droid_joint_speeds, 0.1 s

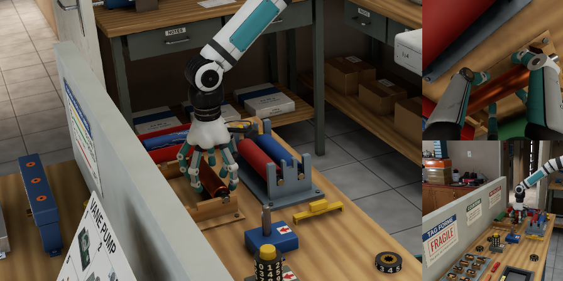R joints 0 55 74 0 50 0, 714 3 48, 0 0 -100, 100 0 0, 76, tips 0 -22 147, 62 -21 146, 34 47 147, -34 47 146, -62 -21 146. Torso joints 751. Base. Camera 1151 1349 844, -28 -85 -45, -93 35 -8

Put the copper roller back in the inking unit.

[0.00, 0.00, 0.00, 0.00, 0.00, 0.00, 0.60, 0.000, 0.000, 0.000, -0.034, 0.012, 0.000, -0.017, -0.025, 0.000, 0.022, -0.025, 0.000, 0.029, 0.012, -0.002, 0.000, 0.000, 0.000, 0.00]
